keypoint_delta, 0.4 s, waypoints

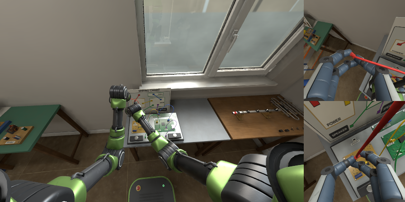R -140 751 510, 19 92 35, 94 -7 -33, 0, tips 0 -5 142, 12 16 148, -12 -4 141. L -255 553 505, -61 69 38, 78 45 44, 0, tips 0 7 142, 12 -14 148, -12 4 141. Base. Camera 1668, 0 74 67, 100 0 0

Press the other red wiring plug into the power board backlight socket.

R495488485492501502493501505t500523486i500468483m500490494 L553450469486473521487470521t500476485i500529486m500511493 B500500500
